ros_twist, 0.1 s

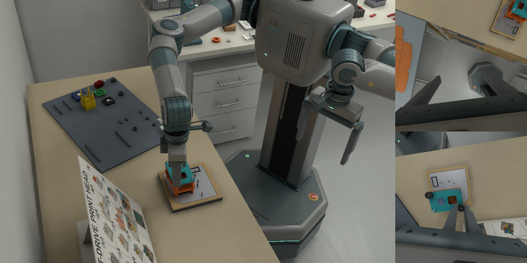R 720 50 100, 0 0 -100, 69 72 0, 20. L 454 347 251, 0 0 -100, 0 -100 0, 128. Base. Camera 1342 647 1043, -58 -49 -66, -67 74 4

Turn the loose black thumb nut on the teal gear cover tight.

right_twist: {linear: {x: 0.000, y: 0.000, z: 0.000}, angular: {x: 0.00, y: 0.00, z: -2.06}}
right_gripper: {position: 0.014}
left_twist: {linear: {x: 0.000, y: 0.000, z: 0.000}, angular: {x: 0.00, y: 0.00, z: 0.00}}
left_gripper: {position: 0.128}
cmd_vel: {linear: {x: 0.000, y: 0.000}, angular: {z: 0.00}}
